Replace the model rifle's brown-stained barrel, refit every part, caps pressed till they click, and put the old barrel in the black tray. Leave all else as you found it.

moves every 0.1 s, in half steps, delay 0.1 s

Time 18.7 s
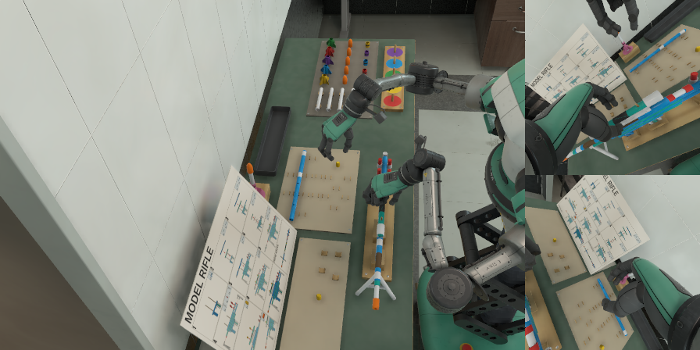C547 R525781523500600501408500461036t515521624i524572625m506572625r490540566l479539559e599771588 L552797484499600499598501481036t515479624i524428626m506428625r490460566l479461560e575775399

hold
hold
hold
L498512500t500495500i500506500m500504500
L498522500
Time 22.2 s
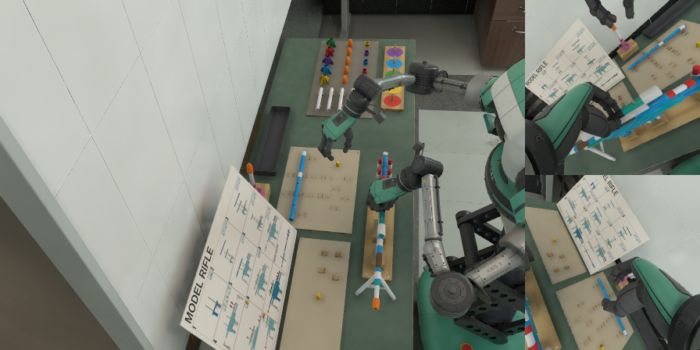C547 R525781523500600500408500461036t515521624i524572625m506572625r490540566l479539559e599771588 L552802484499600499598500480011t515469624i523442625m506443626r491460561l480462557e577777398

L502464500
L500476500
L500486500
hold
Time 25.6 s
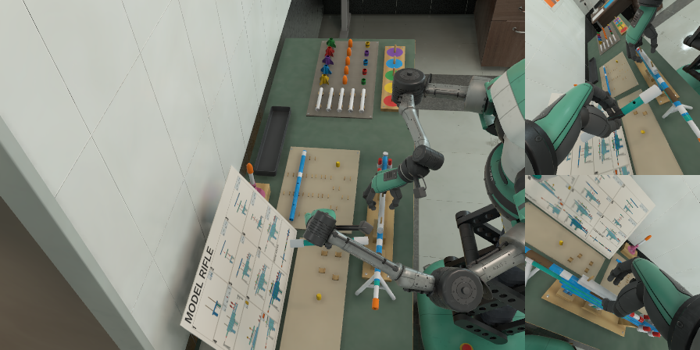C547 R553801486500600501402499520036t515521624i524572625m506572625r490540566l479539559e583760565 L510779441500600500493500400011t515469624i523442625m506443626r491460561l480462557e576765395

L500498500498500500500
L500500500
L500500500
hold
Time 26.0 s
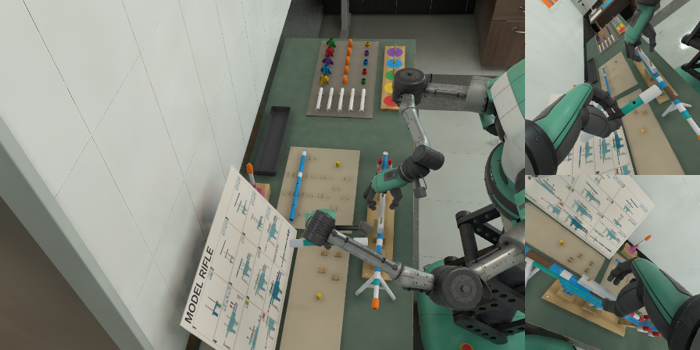C547 R554801485500600501402499520036t515521624i524572625m506572625r490540566l479539559e583760565 L510778441500600500492500400011t515469624i523442625m506443626r491460561l480462557e575764395

hold
R500512502500502500500t500502500i500498500m500498500
R497522503500504500500t500504500i500496500m500496500
R497528503m500496500
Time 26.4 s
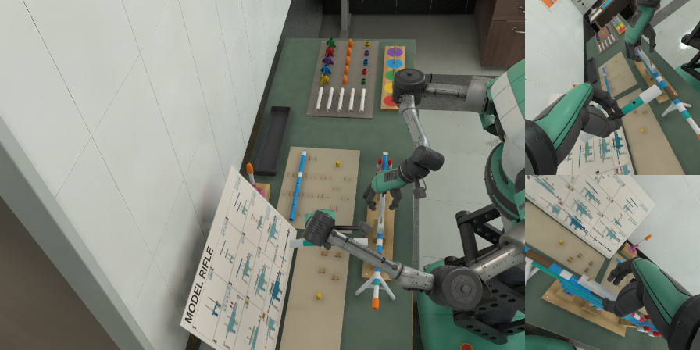C547 R553802486500600501402499521034t515522624i524571625m506571625r490540566l479539559e583760565 L510779441500600499492499400011t515469624i523442625m506443626r491460561l480462557e575764395

R500524502t500503500i500496500m500496500
R500516500t500503500i500496500m500496500
R500510500t500503500i500496500m500496500
Rt500503500i500496500m500496500
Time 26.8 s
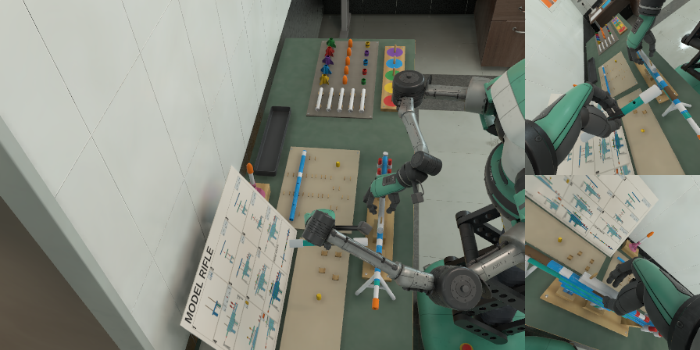C547 R553807486500600501402500522025t515526624i524566625m506566625r490540566l479539559e583762565 L510779441500600499492499400011t515469624i523442625m506443626r491460561l480462557e575764395

Rt500503500i500496500m500496500
Rt500503500i500496500m500496500
Rt500503500i500496500m500496500
Rt500504500i500496500m500496500
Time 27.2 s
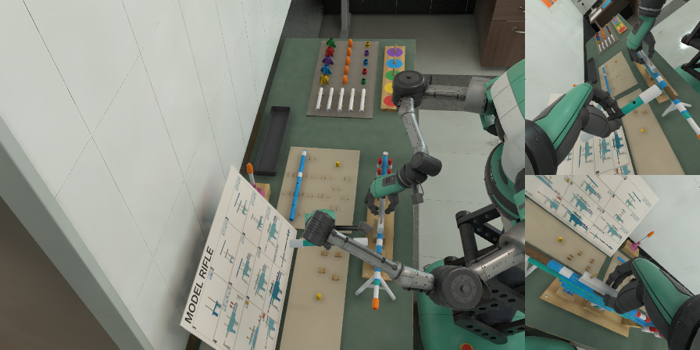C547 R553807486500600500402500522016t515530624i524561625m506561625r490540566l479539559e583762565 L510779441500600499492499400011t515469624i523442625m506443626r491460561l480462557e575764395

Ri500496500m500496500
Rt499500500i499500500m501500500
Rt500505499i499499499m500499499r500500499
Rt501510497i499497498m500497498r500500497l500500498
Rt501512497i500495499m500495498l501500497
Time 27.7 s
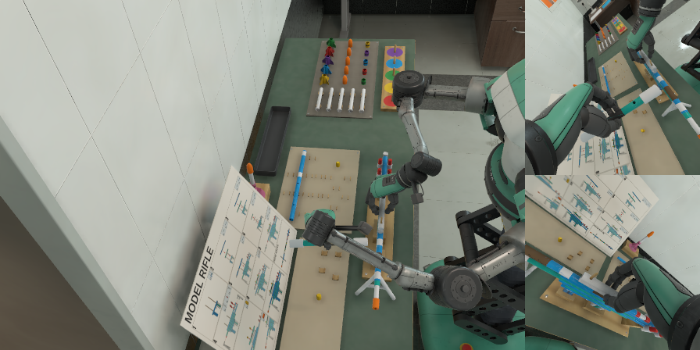C547 R553807486500600500402500522014t515530624i523559625m506559625r490540566l479539559e583762565 L510779441500600499492499400011t515469624i523442625m506443626r491460561l480462557e575764395

Rt501510497i500495499m500495498r500500497
Rt501510497i499494498m499494498r500500497l501501498
Rr500500497l501500498
Rr500500497l500500498
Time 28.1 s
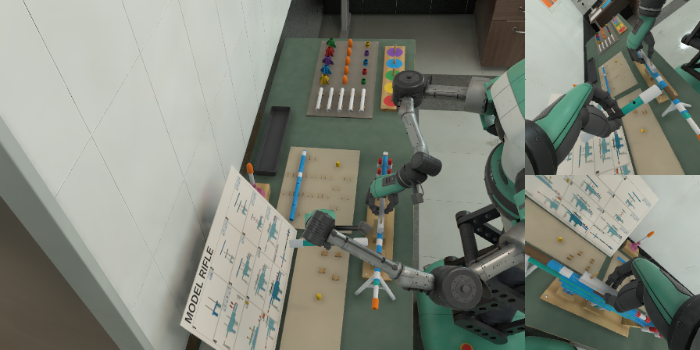C547 R553807486500600500402500522011t515532624i524559625m506559625r490540562l479540556e583762565 L510779441500600499492499400011t515469624i523442625m506443626r491460561l480462557e575764395

Rm500495498r500500497l500500498
R502494500
R502474500r500501498l500501498
R500452500e500464502
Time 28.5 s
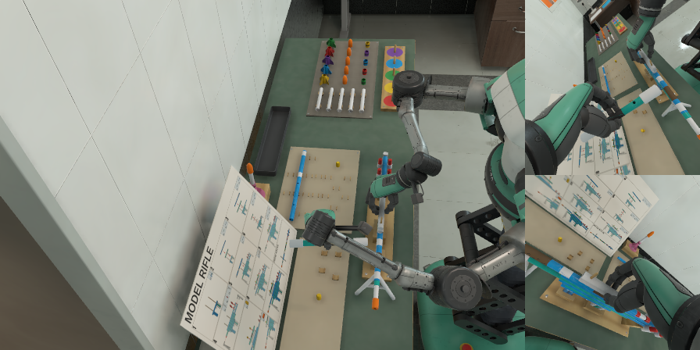C547 R553807486500600501402500522011t515532624i523558625m506558625r490540559l479540554e583762565 L510779441500600499492499400011t515469624i523442625m506443626r491460561l480462557e575764395

R500442500e500448498
R500446498r499501499l500501499e500452498
R502462499e502466500
R500480500500500498500e502478500
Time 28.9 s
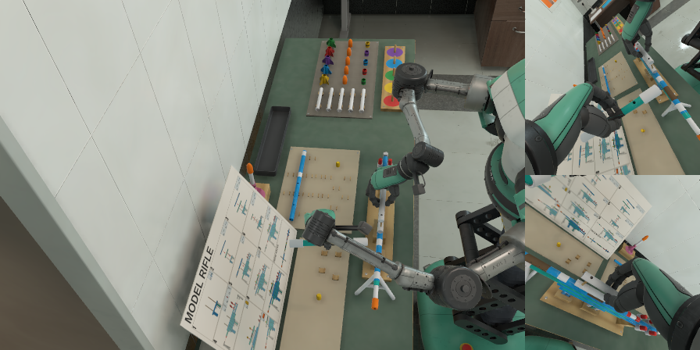C547 R553797486499600500402499522011t515532624i523558625m506558625r490541557l478541552e584754565 L510779441500600499492499400011t515469624i523442625m506443626r491460561l480462557e575764395

Rr500501499
R500498500
hold
hold
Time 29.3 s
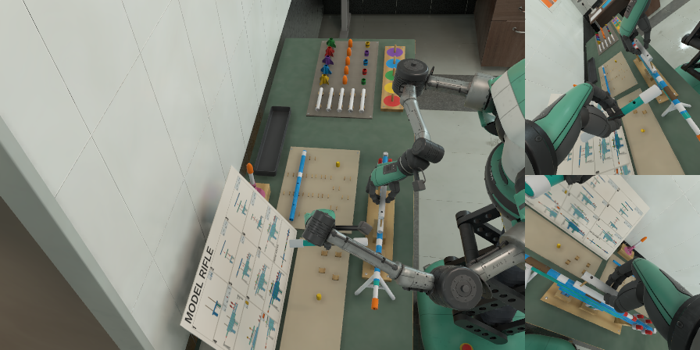C547 R553794486500600501402500522011t515532624i523558625m506558625r490542556l478542551e584751565 L510779441500600499492499400011t515469624i523442625m506443626r491460561l480462557e575764395

hold
R489504520
R476508542
R460518566
R448528580
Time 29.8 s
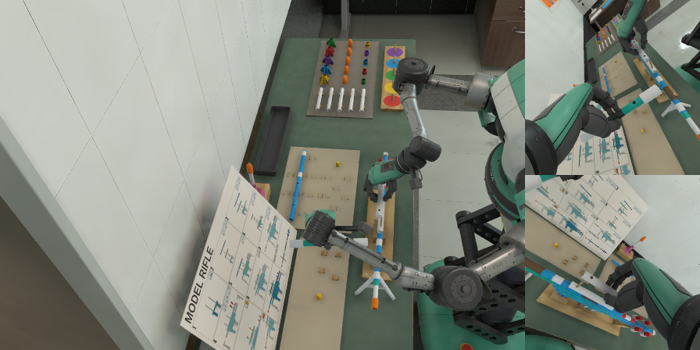C547 R551795490500600501402500522011t515532624i523558625m506558625r490542556l478542551e585752569 L510779441500600499492499400011t515469624i523442625m506443626r491460561l480462557e575764395

R444540588500498502500
R445548586
R448556582
R450560581502500500500
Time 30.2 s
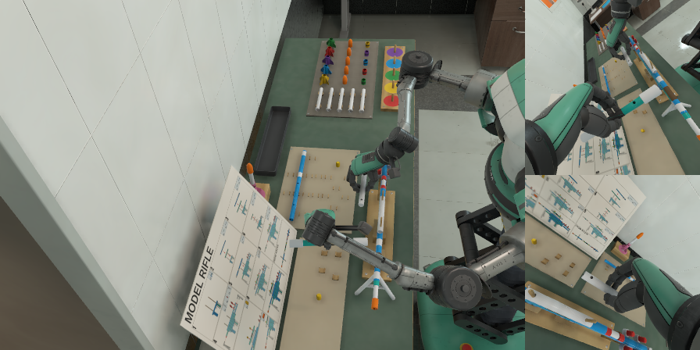C547 R540803506500600500402500521011t515532624i523558625m506558625r490542556l478542551e592756581 L510779441500600499492499400011t515469624i523442625m506443626r491460561l480462557e575764395

R451562579
R451562579
R451564579
R452564579
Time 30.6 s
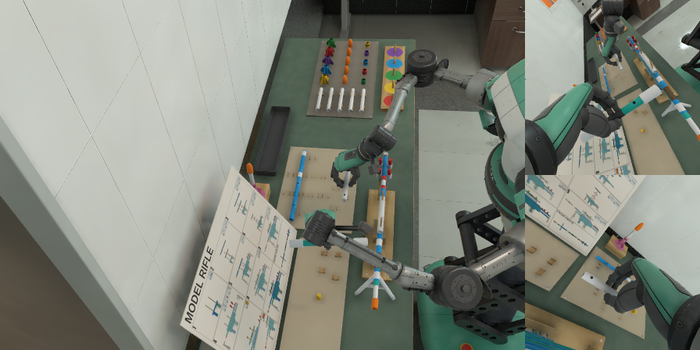C547 R530815522501600501402501521011t515532624i523558625m506558625r490542556l478542551e599761589 L510779441500600499492499400011t515469624i523442625m506443626r491460561l480462557e575764395

R451562579
R451562579
R451562577500498502500
R451564577
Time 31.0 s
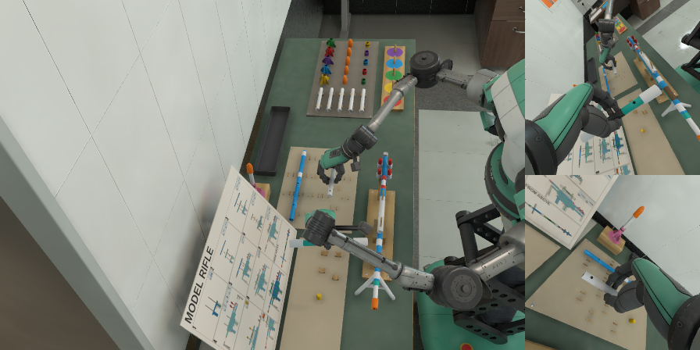C547 R520828537501600500402501521011t515532624i523558625m506558625r490542556l478542551e603766592 L510779441500600499492499400011t515469624i523442625m506443626r491460561l480462557e575764395

R456568572
R461570561
R474562539
R487550520
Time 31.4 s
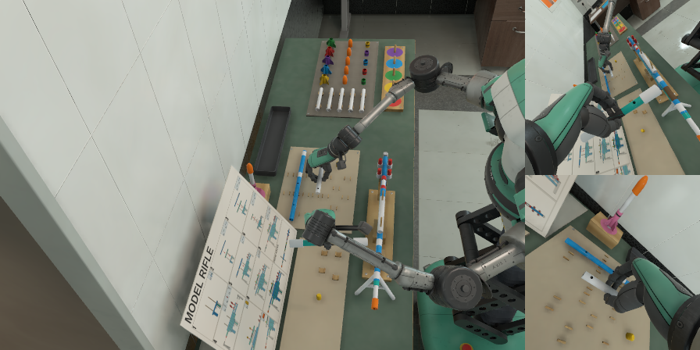C547 R510841552501600500402500520011t515532624i523558625m506558625r490542556l478542551e603770592 L510779441500600499492499400011t515469624i523442625m506443626r491460561l480462557e575764395

R495532503
R498516500
hold
hold
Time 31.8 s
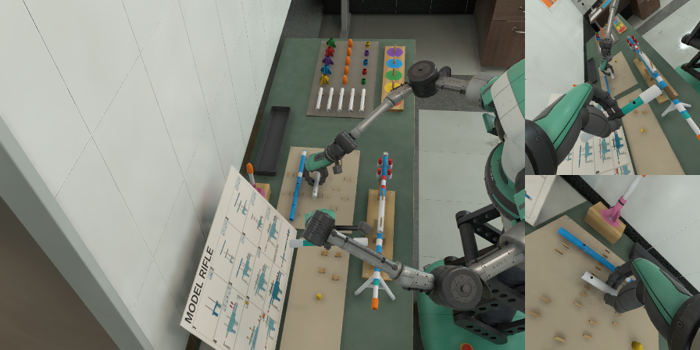C547 R508849555500600500402500520011t515532624i523558625m506558625r490542556l478542551e602774590 L510779441500600499492499400011t515469624i523442625m506443626r491460561l480462557e575764395

hold
Ri500496499m500494497r500501500
hold
R500500500
hold
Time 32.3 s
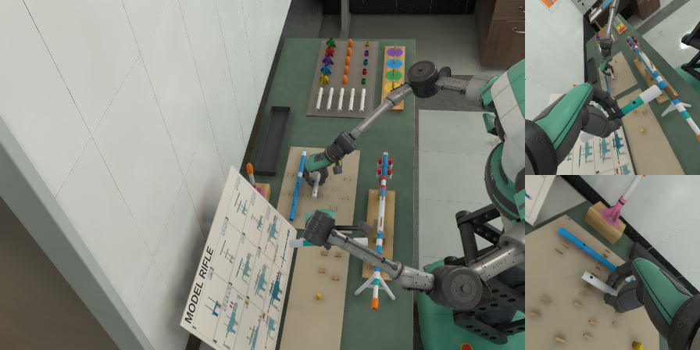C547 R508849555500600500402500520011t516532624i524559625m507558625r490543556l478542551e602774590 L510779441500600499492499400011t515469624i523442625m506443626r491460561l480462557e575764395

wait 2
R503508503498498500500
R504516507496496499500
R504518509496498499500
R501510504
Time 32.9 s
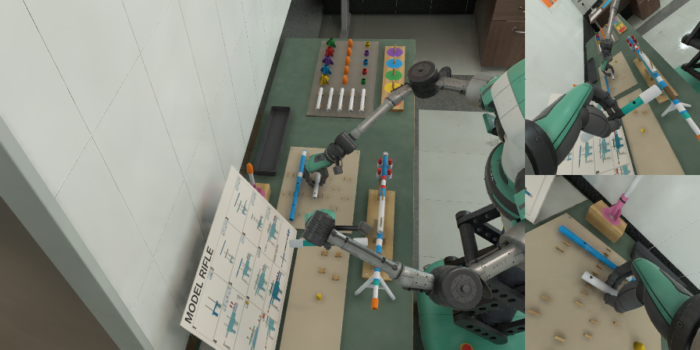C547 R509851555500600499402500519011t516532624i524559625m507558625r490543556l478542551e603774591 L510779441500600499492499400011t515469624i523442625m506443626r491460561l480462557e575764395

R500504500
hold
hold
hold
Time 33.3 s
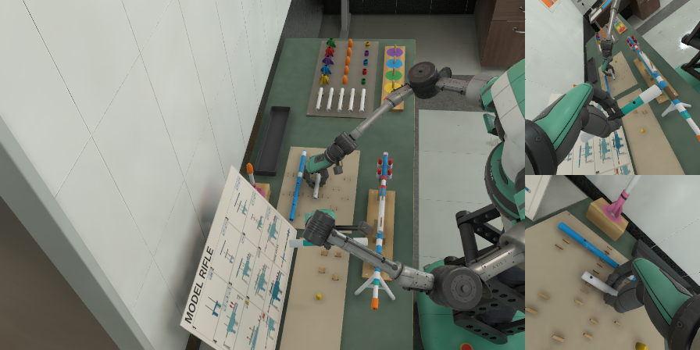C547 R509852555500600498402501519011t516532624i524559625m507558625r490543556l478542551e603775591 L510779441500600499492499400011t515469624i523442625m506443626r491460561l480462557e575764395

hold
hold
R502502500
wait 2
Rt500505499i500498499m500497499
R502504500t500499500i500499500m500499500
R502502500i500501500m500501500
R502498500t500498500i500502500m500502500
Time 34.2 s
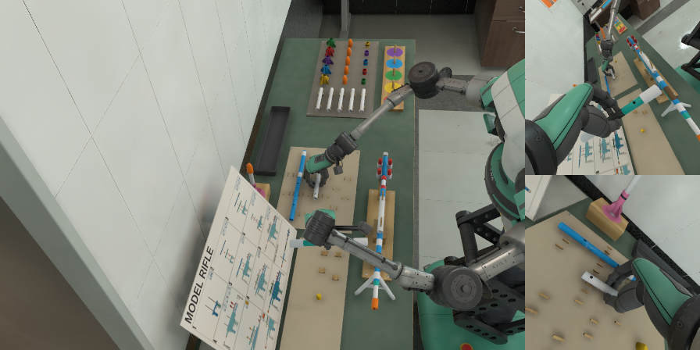C547 R509852556500600498402500519012t516531624i524559625m507558625r490543556l478542551e603775591 L510779441500600499492499400011t515469624i523442625m506443626r491460561l480462557e575764395

R502478500t500498500i500503500m500503500
R503452495t500497500i500503500m500503500
R515430473t500492500i500510500m500510500r500499502l500499501
R528424449i500510500m500511500r500498506l501497503
